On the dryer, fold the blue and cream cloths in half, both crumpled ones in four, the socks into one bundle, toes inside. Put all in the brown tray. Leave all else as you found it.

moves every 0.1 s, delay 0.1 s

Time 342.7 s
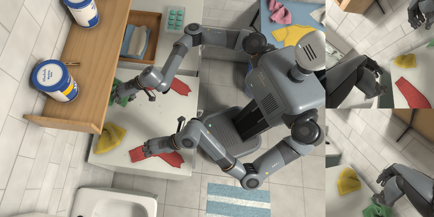C570 R453750351480598496403480486032t517523624i526571625m506571624r485571621e538729429 L489748295480598496596521517032t517477623i526429624m506429624r485428621e593751262

R489520517499515497500r500501500
R490520516499515497500
R490519516499515497500
R491519515499515497500
R491519515499515497500
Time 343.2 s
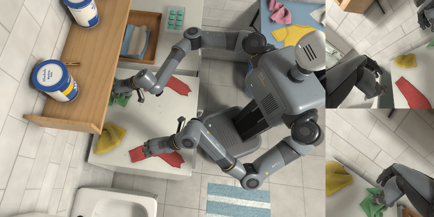C570 R447760360486599499402486514032t517522624i526571625m506571624r485572621e537732426 L489748295480598496596521517032t517477623i526429624m506429624r485428621e593751262

R492519513500514497500
R492519513500515497500i500501500m500501500 L500501501
R493519511499515497500
R494519510499515497500
R495519509499515497500
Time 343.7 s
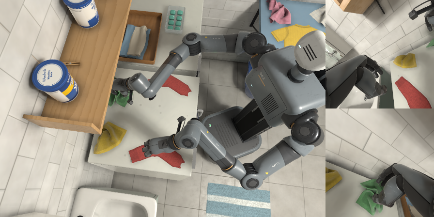C570 R443770367491600501409492541033t517522624i526572625m506572624r485572621e536735419 L489748295480598496596521517032t517477623i526429624m506429624r485428621e593751262

R495518507499514497500
R496518506499514497500
R497519505499515497500t500499500
R498519503499515497500
R498518502499514497500
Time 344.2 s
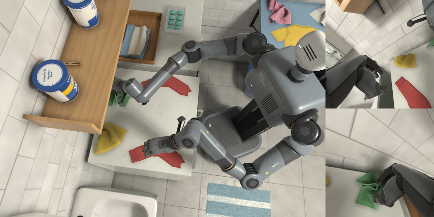C570 R441779371498600500424498565033t517522624i526572625m506572624r485572621e535737409 L489748295480598496596521517032t517477623i526429624m506429624r485428621e593751262

R499518501500509499500
R500518500500503500500e501501494
R501519501
R500518501
R501519500
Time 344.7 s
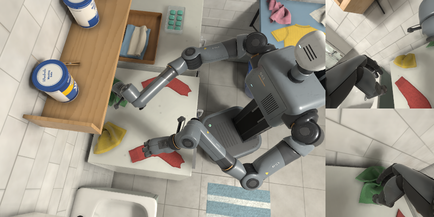C570 R440788371500600500433500575034t516521624i526572625m506572624r485572621e536737401 L489748295480598496596521517032t517477623i526429624m506429624r485428621e593751262

R500516499
R500510500
hold
hold
hold
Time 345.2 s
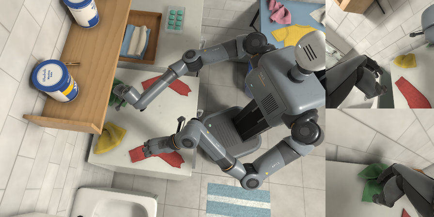C570 R440795371500600500433500574034t516521624i526572625m506572624r485572621e536739399 L489749295480598496596521517032t517477623i526429624m506429624r485428621e593751262

R500501500
R500502500t500501500m500499500
R500505499
R499508499500501500500m500501500r500499500
R499510499i500499500m500499500
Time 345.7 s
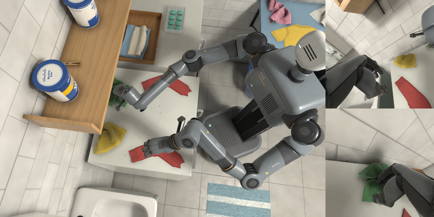C570 R440796371500600500433500574033t517522624i526572625m506571624r485572621e537740399 L489748295480598496596521517032t517477623i526429624m506429624r485428621e593751262

R499510498500501500500m500500501r500498500
R500510498t500505500i500498500m500499500r500495500
R499510498500501500500t500502500m500498500r500499500
R499511499t500504499i500497499m500498499r500495500
R499511499500501500500t500499500i500499500m500499500r500501500
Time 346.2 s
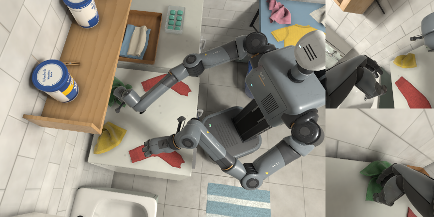C570 R440801370500600500435500576029t517525624i526570625m506570625r486568621e537740393 L489748295480598496596521517032t517477623i526429624m506429624r485428621e593751262

R499511498500501500500t500499500m500499500
R499510498500501500500r500503501
R500509498r500503501 L500501499
Rr500504501 L499502499
R500507499499500500500r500504501
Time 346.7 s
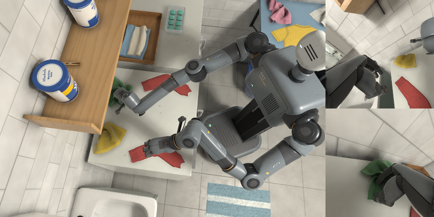C570 R440803370500600501436499577028t517525623i526569625m506569625r486568620e539739385 L490748295479598496596521517032t517477623i526429624m506429624r485428621e593751262

hold
R499507499r500503502
hold
hold
Rm500499500r500503502
